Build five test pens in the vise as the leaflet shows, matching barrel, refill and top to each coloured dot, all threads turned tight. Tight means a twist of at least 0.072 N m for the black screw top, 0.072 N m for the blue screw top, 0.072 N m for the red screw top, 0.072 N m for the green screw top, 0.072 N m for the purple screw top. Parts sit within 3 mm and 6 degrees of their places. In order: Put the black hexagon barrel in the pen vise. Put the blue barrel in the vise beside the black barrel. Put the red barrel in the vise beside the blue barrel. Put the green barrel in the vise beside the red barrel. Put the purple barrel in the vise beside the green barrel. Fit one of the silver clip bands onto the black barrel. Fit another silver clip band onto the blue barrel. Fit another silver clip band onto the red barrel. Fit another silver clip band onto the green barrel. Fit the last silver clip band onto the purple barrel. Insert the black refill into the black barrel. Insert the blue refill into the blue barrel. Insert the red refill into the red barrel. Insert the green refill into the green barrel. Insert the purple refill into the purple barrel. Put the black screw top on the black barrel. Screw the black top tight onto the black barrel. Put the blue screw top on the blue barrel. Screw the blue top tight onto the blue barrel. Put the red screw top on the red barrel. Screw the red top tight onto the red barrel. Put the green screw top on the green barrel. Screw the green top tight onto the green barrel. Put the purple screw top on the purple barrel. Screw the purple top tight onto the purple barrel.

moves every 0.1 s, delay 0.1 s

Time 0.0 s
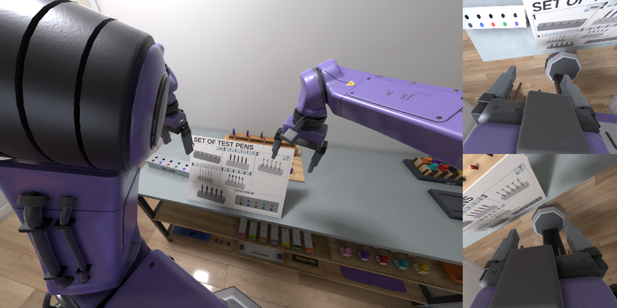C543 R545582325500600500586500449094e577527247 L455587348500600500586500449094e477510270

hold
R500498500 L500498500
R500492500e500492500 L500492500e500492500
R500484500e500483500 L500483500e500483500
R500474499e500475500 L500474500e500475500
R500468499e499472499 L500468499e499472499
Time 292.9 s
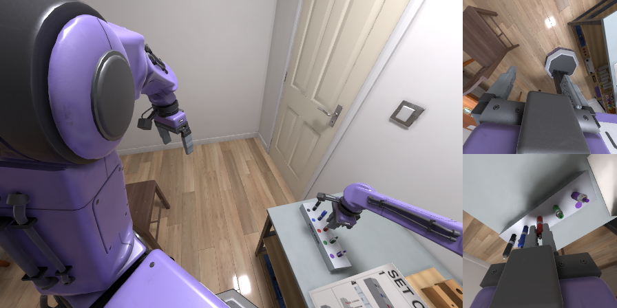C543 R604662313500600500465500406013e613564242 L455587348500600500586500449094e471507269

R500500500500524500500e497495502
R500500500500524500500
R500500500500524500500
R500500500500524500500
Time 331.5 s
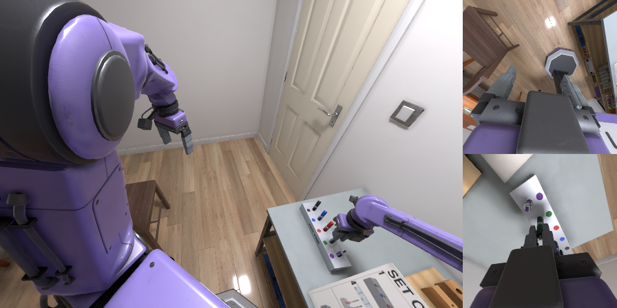C543 R605663301500600500408500538014e622569228 L455587348500600500586500449094e471507269

R500500500500562500500e495487506
R500500500500562500500
R500500500500562500500e495489505
R500500500499563500500
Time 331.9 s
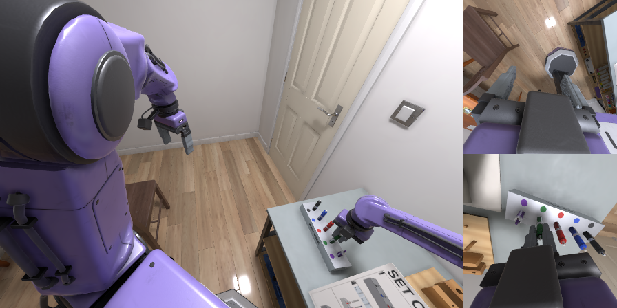C543 R605662301500600500456500590014e620564231 L455587348500600500586500449094e471507269

R500500500500563500500
R500499499500563500500e493487508
R500499499500562500500
R500500499499562500500
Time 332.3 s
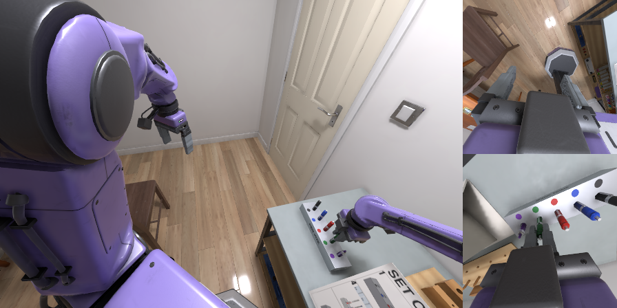C543 R605662301500600501527499596014e618559233 L455587348500600500586500449094e471507269

R500500500499551500500
R500499500499533500500
hold
hold
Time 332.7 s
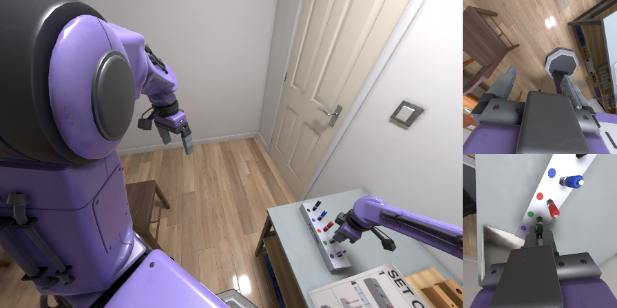C543 R605663301500600500573500569014e615556235 L455587348500600500586500449094e471507269

hold
hold
R500500499500500500510
hold
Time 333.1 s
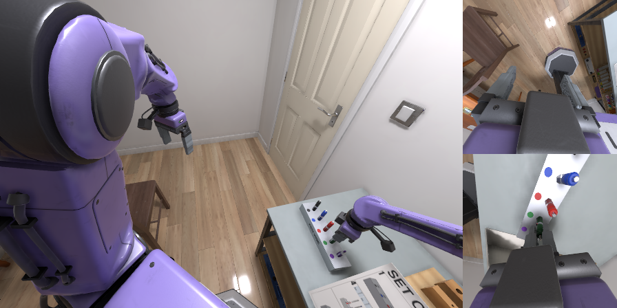C543 R605663301500600500574500567015e615556235 L455587348500600500586500449094e471507269

hold
hold
R500500500500496500500e502503498
R500500500500479500500e505507495
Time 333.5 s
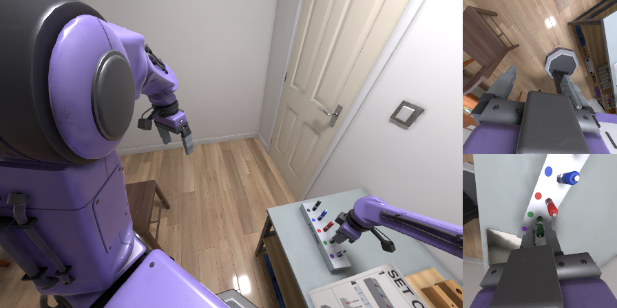C543 R605663301500600500573500568024e615556235 L455587348500600500586500449094e471507269

R500500500500460500500
R500500500500445500500
R500500500500439500500e510515490
R500500500500438500500
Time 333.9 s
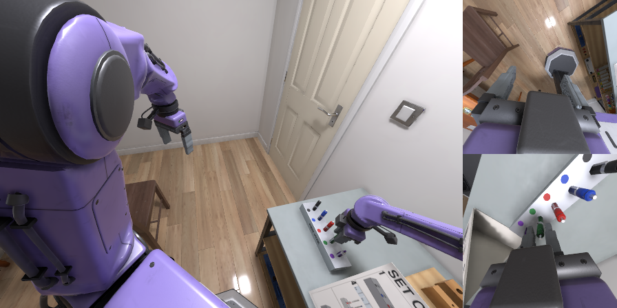C543 R605662301500600500529500596024e618560233 L455587348500600500586500449094e471507269

R500500500500438500500
R500500500501438500500e507514493
R500500500500438500500
R500500500500438500500e507515491
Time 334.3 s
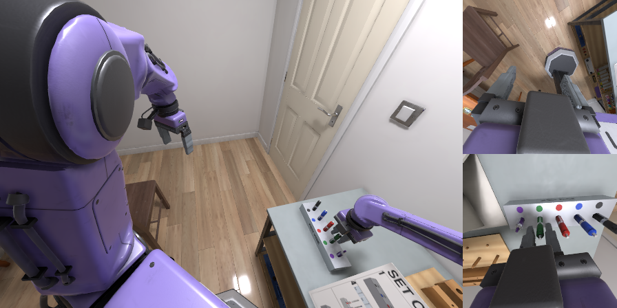C543 R605663301500600500459500591024e620565230 L455587348500600500586500449094e471507269

R500500500500437500500
R500500500500437500500
R500500500500437500500
R500500500500438500500e504512494
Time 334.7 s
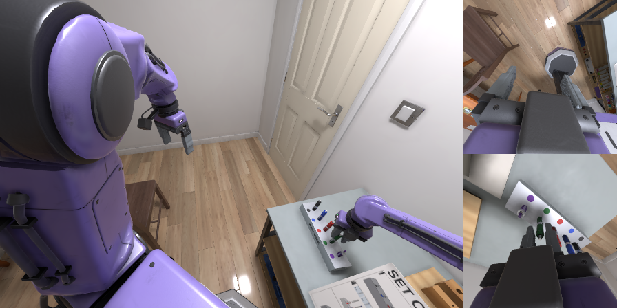C543 R605662301500600500409500540024e622569229 L455587348500600500586500449094e471507269

R500500500500441500500
R500500499500458500500
R500500500500477500500
hold
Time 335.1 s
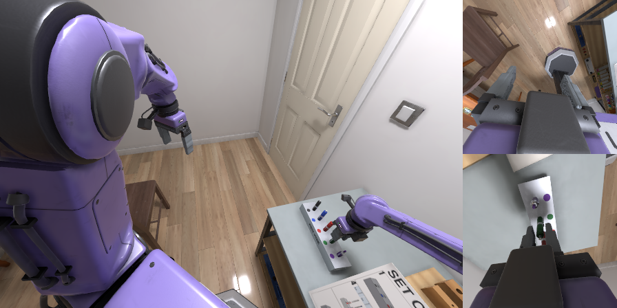C543 R605662301501600500401501487024e623572227 L455587348500600500586500449094e471507269

R500500500
hold
hold
R500500500500500500494
hold
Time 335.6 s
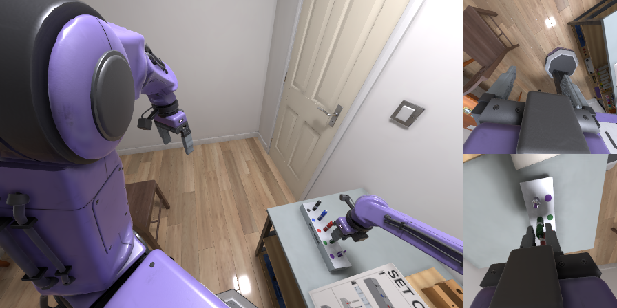C543 R605663301500600500401500486020e623572227 L455587348500600500586500449094e471507269

R500500500500500500494
hold
R500500500500500500495
hold
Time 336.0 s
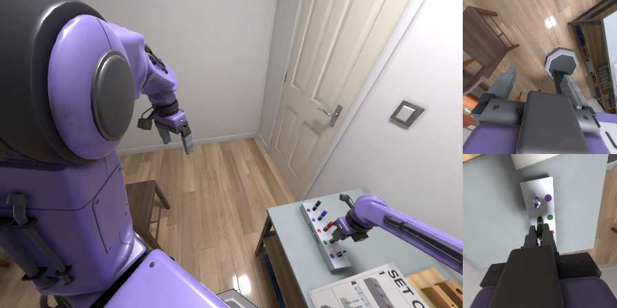C543 R605663301500600500401500486014e623572227 L455587348500600500586500449094e471507269

R500500500500511500495
R500500500500530500500
R500500500500549500500e498493503
R500500500500559500500
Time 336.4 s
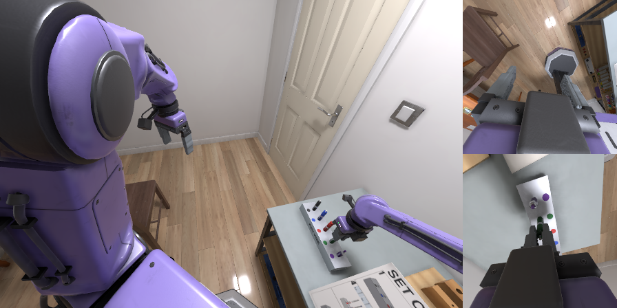C543 R605663301500600500401500512014e622570228 L455587348500600500586500449094e471507269

R500500500500562500500
R500500500500562500500e496488505
R500500500500562500500
R500500500500562500500e496489504
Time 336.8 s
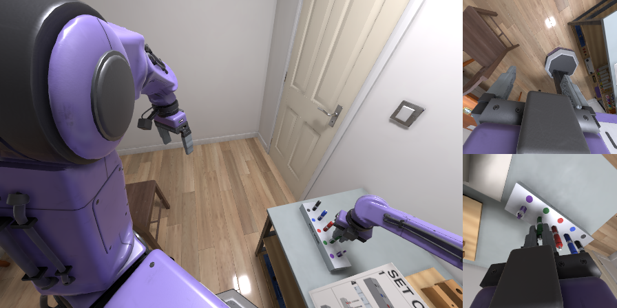C543 R605663301500600500433500575014e621567230 L455587348500600500586500449094e471507270

R500500500500563500500
R500500500500563500500
R500500500500563499500e493486507
R500500500500562499500
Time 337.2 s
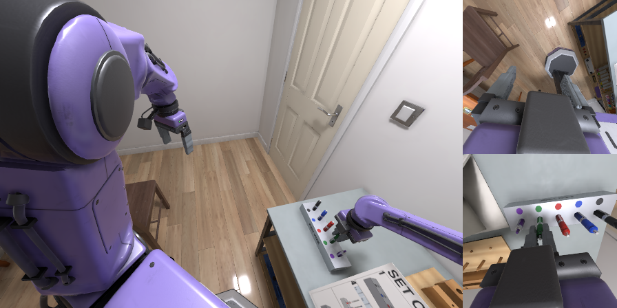C543 R605662301500600500500500600014e619562232 L455587348500600500586500449094e471507269

R500500500500562500500
R500500500500562500500e491485508
R500500500500552500500
R500500500500533500500
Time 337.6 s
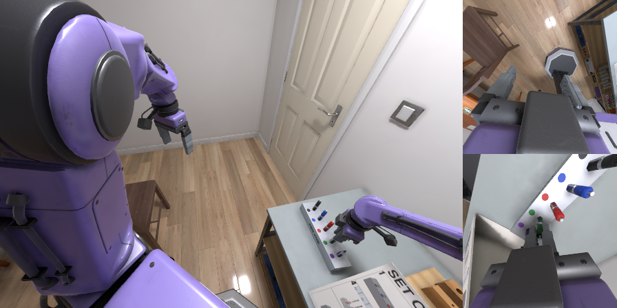C543 R605663301500600500565500576014e616558234 L455587348500600500586500449094e471507269

hold
hold
hold
hold
R500500499500500500510
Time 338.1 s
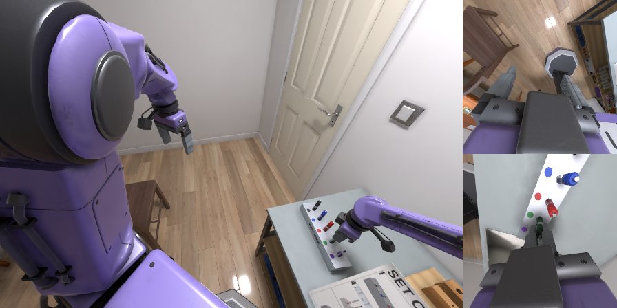C543 R605663301500600500574500568014e615557235 L455587348500600500586500449094e471507269

hold
hold
R500499500
R500499500500489500500
R500499500500470500500
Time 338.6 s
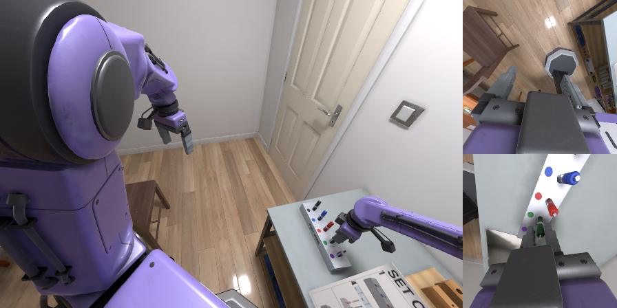C543 R605663301500600500574500568024e616557235 L455587348500600500586500449094e471507269

R500500500500451500500e508512493
R500500500500441500500
R500501500500438500500e510518491
R500500500500438500500
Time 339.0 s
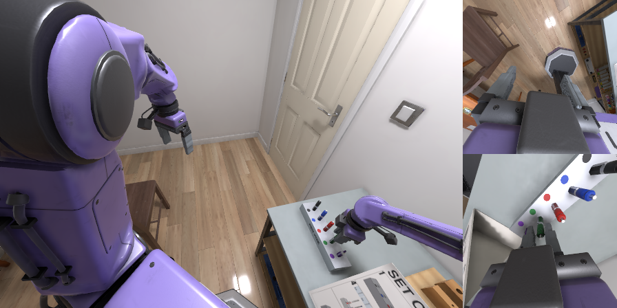C543 R605662301500600500529500596024e618561232 L455587348500600500586500449094e471507269

R500500500500438500500
R500500500500437500500e506514494
R500500500500437500500
R500500500500437500500
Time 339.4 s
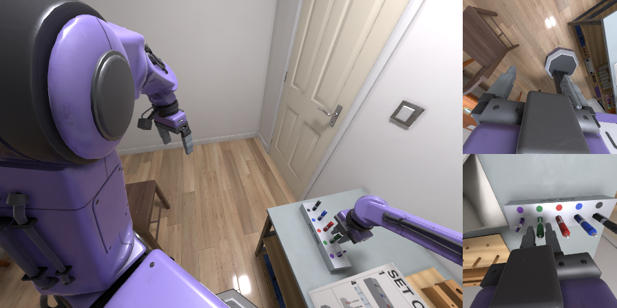C543 R605663301500600500458500591024e621566230 L455587348500600500586500449094e471507269

R500500500501438500500e505513494
R500500500501438500500
R500500499500438500500
R500500500500438500500e503512496
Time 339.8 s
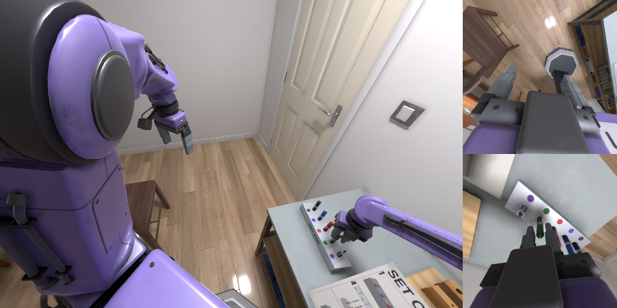C543 R605663301500600500409500541024e622569228 L455587348500600500586500449094e471507269

R500500500500448500500
R500500501500467500500
R500500500
hold
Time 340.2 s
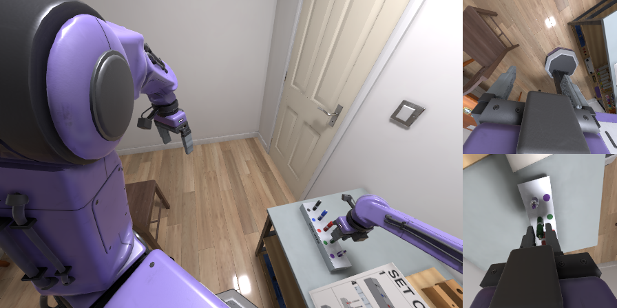C543 R605662301500600500401500487024e623571227 L455586348500600500586500449094e471507269

hold
hold
R500500500500501500476
hold
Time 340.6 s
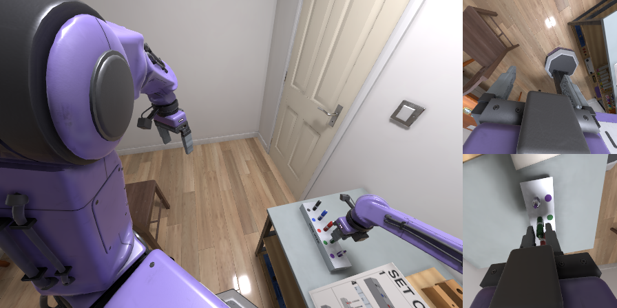C543 R605662301500600500401500486014e623571227 L455586348500600500586500449094e471507269

hold
hold
R500500500500510500500
R500500500500527500500
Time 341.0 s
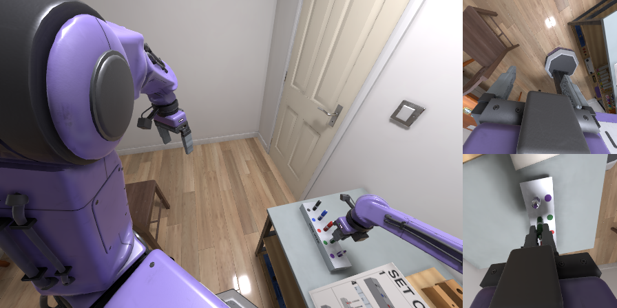C543 R605662301500600500401500488013e623571227 L455586348500600500586500449094e471507269

R500500500500544500500e499494501
R500500500500553500500
R500500500500556500500
R500500500500556500500
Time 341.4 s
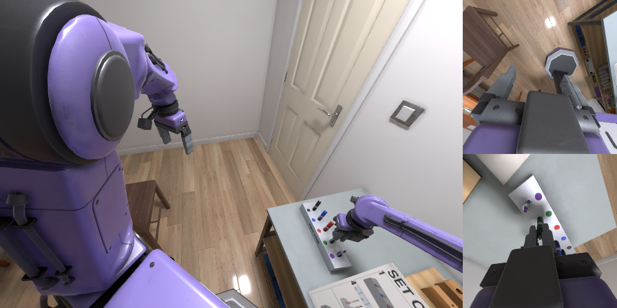C543 R605663301500600500409500541013e622569228 L455587348500600500586500449094e471507270

R500500500500556499500e497490503
R500500500500556499500
R500500500500555499500
R500500500500553500500
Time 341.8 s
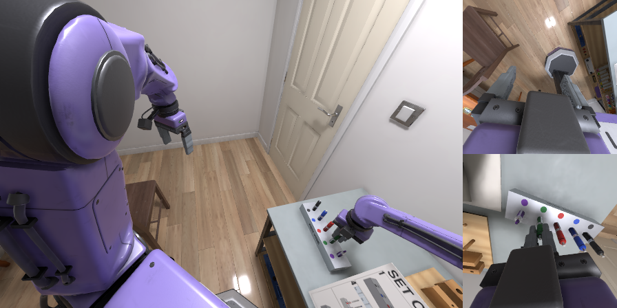C543 R605663301500600500452500588013e621566230 L455587348500600500586500449094e471507270

R500500500500549500500
R500500500500543500500e496492504
R500500500500538500500
R500500500500534500500
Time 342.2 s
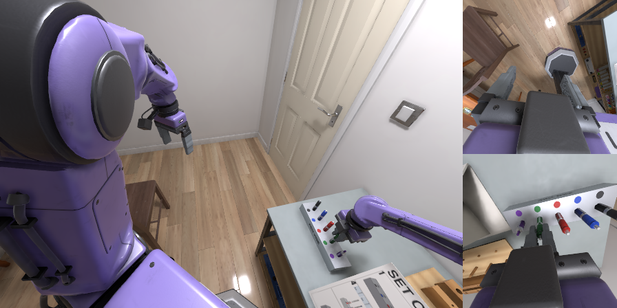C543 R605663301500600500503500600013e619562232 L455587348500600500586500449094e471507269

R500500500500531500500
R500500499500528500500
R500500499500526500500
R500500499500525500500e498496502
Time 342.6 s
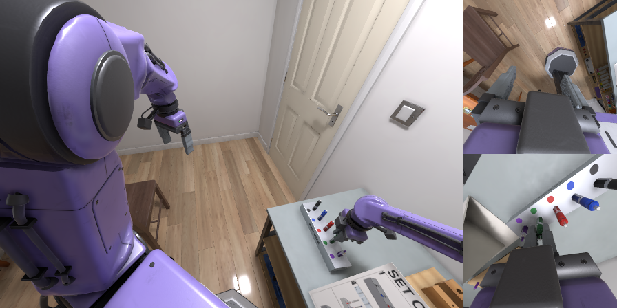C543 R605662301500600500536499593014e618560233 L455587348500600500586500449094e471507269

R500500499500525500500
R500500499500524500500
R500500499500524500500
R500500499499524500500
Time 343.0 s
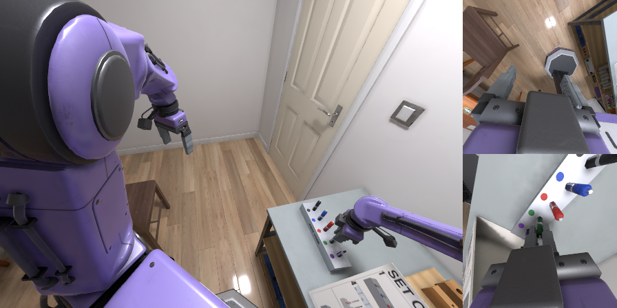C543 R605663301500600501560499580014e617558234 L455587348500600500586500449094e471507269

R500500500499520500500
hold
R500500500500505500500
hold
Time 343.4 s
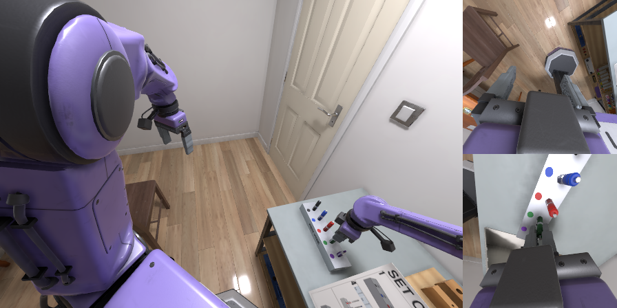C543 R605663301500600500573500568013e615557235 L455587348500600500586500449094e471507269

hold
R500500499500508500500
R500500499500516500500
R500500499500522500500e497496502
R500500500500524500500
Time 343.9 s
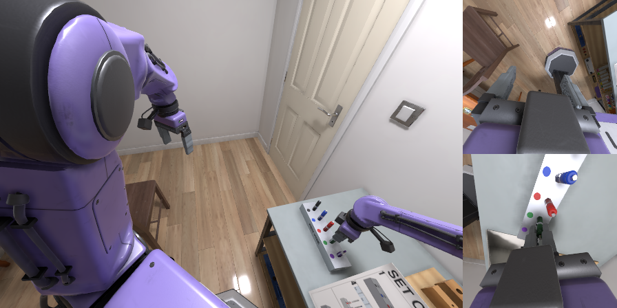C543 R605663301500600500580500560014e615556236 L455587348500600500586500449094e471507269

R499500500500525500500
R499500500500525500500
R500500500500525500500
R500500500500524500500
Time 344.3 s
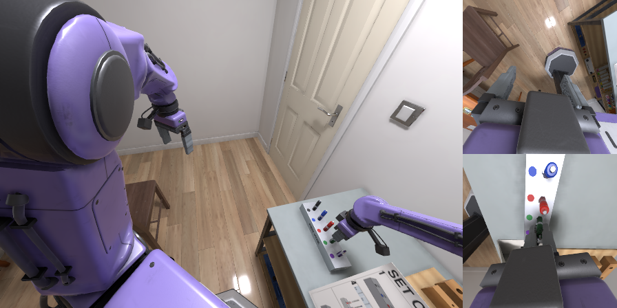C543 R605662301500600500593500536014e613554237 L455587348500600500586500449094e471507269

R500500500500524500500e497496502
R500500499500523500500
R500500500500517500500
hold
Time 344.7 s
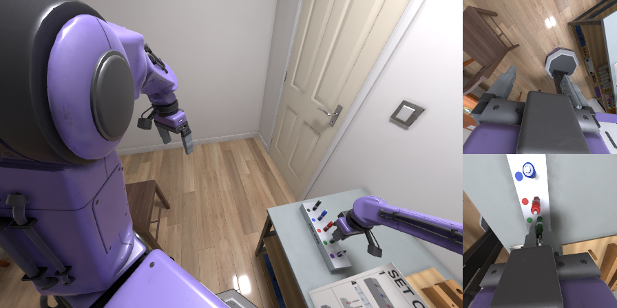C543 R605663301500600500600500509014e612552238 L455587348500600500586500449094e471507269

hold
hold
R500499500500493500500
R500499500500488500500
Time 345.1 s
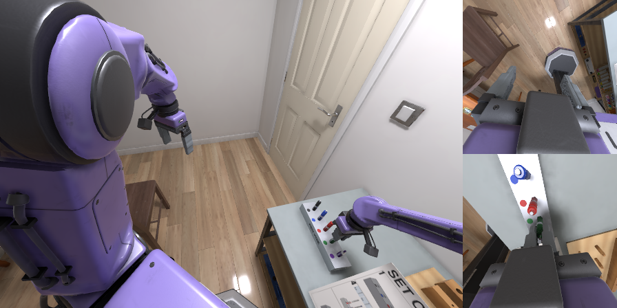C543 R605663301500600500600500504014e612552238 L455587348500600500586500449094e471507269

R500500500500488500500
hold
hold
hold
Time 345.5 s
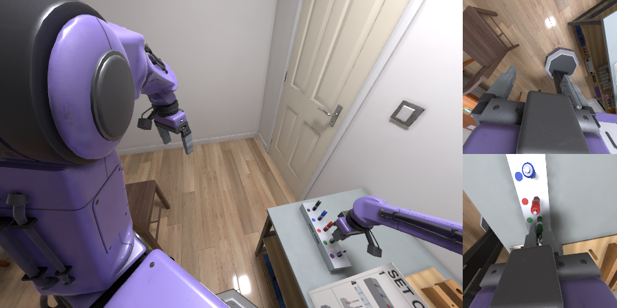C543 R605663301500600500599500516014e612553238 L455587348500600500586500449094e471507269

R500500500500500500518
hold
hold
hold
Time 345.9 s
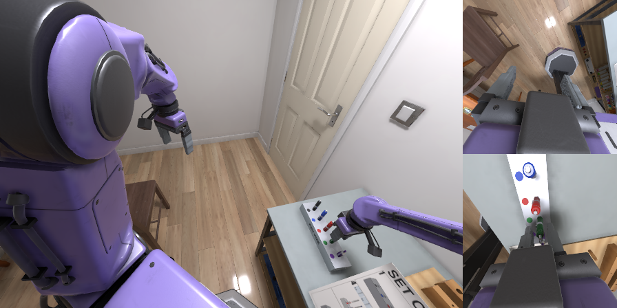C543 R605663301500600500599500516032e612553238 L455587348500600500586500449094e471507269

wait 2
R499500500e506505494
Re514516488
R499500499e521526481
Re522533480
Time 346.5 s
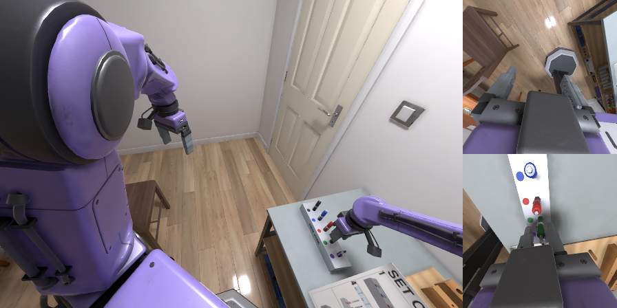C543 R605663301500600500599500516032e616557235 L455587348500600500586500449094e471507269

Re521536478
Re518538479
Re515540480
Re512540482
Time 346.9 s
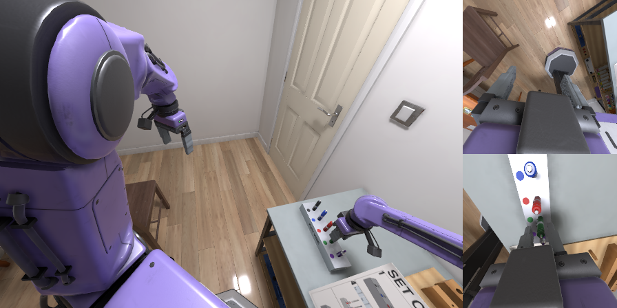C543 R605663301500600500599500516032e622570228 L455587348500600500586500449094e471507269

Re508539484 Le500500500
Re505539486
Re502539488
Re500538489
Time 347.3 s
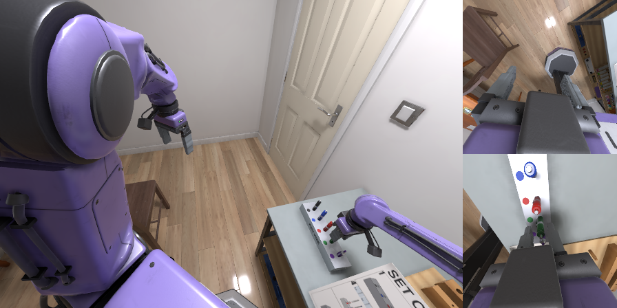C543 R605663301500600500599500516032e624583223 L455587348500600500586500449094e471507269

R501500500
hold
hold
hold
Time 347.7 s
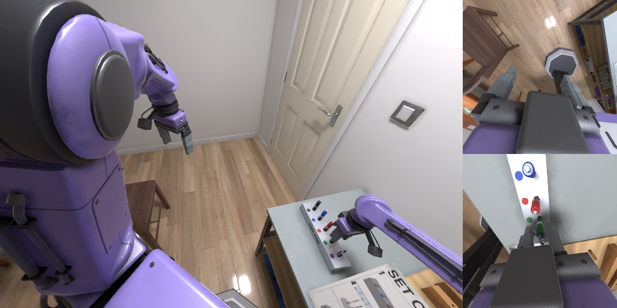C543 R605662301500600500599500516032e624589221 L455587348500600500586500449094e471507269

R499486500500501500500
R500471499
R504454494500503500500e506481490
R510449486500503500500e508481481
R522459472500504500500
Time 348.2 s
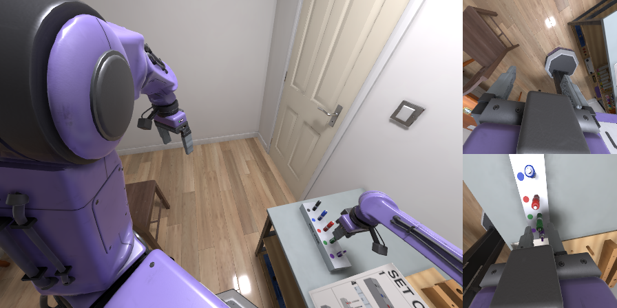C543 R606653300500600500599500514032e626584218 L455587348500600500586500449094e471507269

R533475458500503500500
R541491448500503501500
R544498444500503501500e506496439
R544500443499503501500e502498440
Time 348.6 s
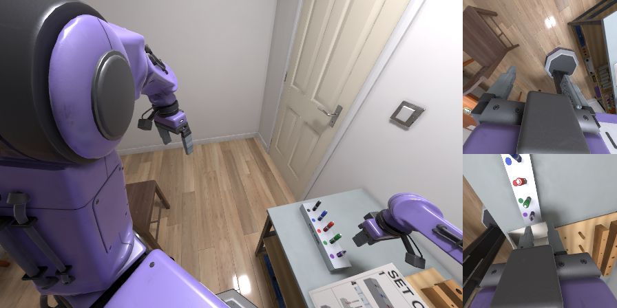C543 R616645287500600501599500510032e629580201 L455587348500600500586500449094e471507270

R543501443499503500500e497500443
R543500443499503500500
R543500443499503500500
R544501443499503500500
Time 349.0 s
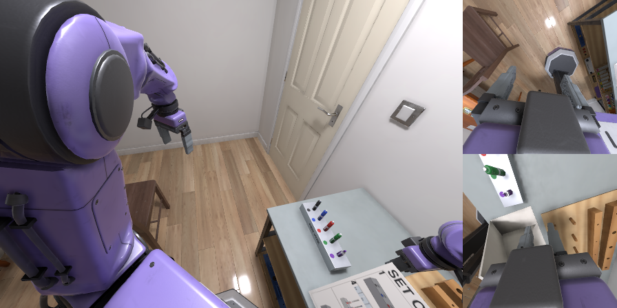C543 R631645268500600501600500507032e628580182 L455587348500600500586500449094e471507270

R543501444
R542501443499503500500
R539501441500503500500
R535501439500503500500
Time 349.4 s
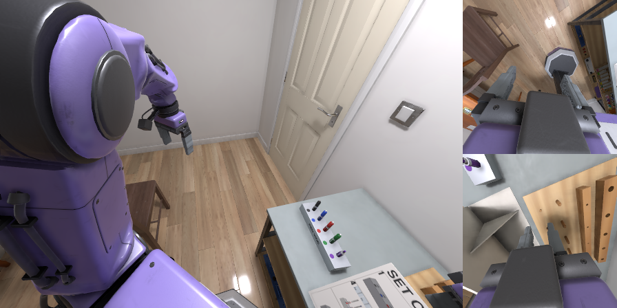C543 R645645249500600500600500504032e623578167 L455587348500600500586500449094e471507270

R529502436500503500500
R523503434499503500500
R518504432499503500500
R513504431499503499500
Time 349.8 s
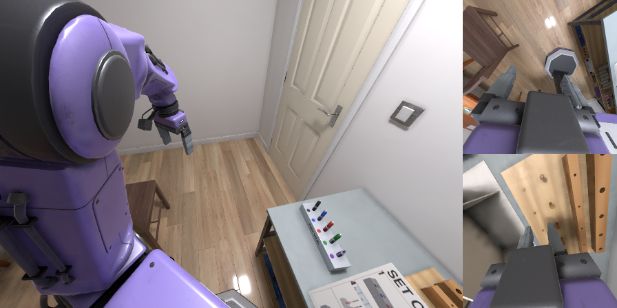C543 R655646228500600500600500500032e614576153 L455587348500600500586500449094e471507270

R509505431500503500500
R506505430500503500500
R506505430500503500500
R506506430
